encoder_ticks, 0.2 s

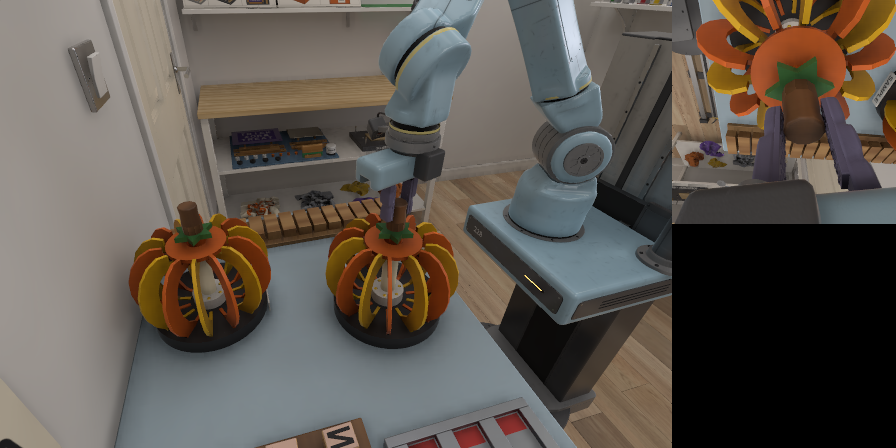R joints 24 26 54 110 -44 65 -86, 486 123 1045, 1 0 -100, 94 34 1, 26. Torso joints 524. Camera 705 519 1311, -24 -79 -56, -96 28 1
2323,2349,2657,3302,1550,2791,1064,26,524

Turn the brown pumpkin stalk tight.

2265,2329,2586,3298,1593,2776,1348,23,524
